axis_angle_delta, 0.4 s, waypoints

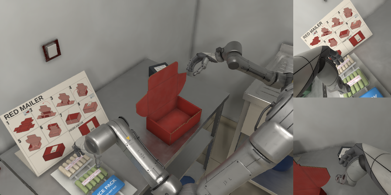R 621 -235 189, 29 62 -73, 91 -42 0, 34, tips 15 26 134, 24 76 135, 6 76 135, -12 76 131. L 640 469 147, 0 -1 -100, -100 9 0, 73, tips 11 -7 134, 25 -96 136, 6 -96 135, -12 -96 131. Base. Camera 68 854 1001, 48 -60 -64, -78 -62 1

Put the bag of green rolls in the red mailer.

right position: 0.0 0.0 0.0; gripper: 3.3; thumb: 0.0 0.1 0.0; index: 0.0 0.0 0.0; middle: 0.0 0.0 0.0; ring: 0.0 0.0 0.0
left position: 0.4 1.5 0.0; rotation: 0.29 -0.12 0.95 2.9; gripper: 8.3; thumb: -0.1 0.5 -0.1; index: 0.0 -0.5 0.0; middle: 0.0 -0.5 0.0; ring: 0.0 -0.5 0.0
base: 0.0 0.0 0.0
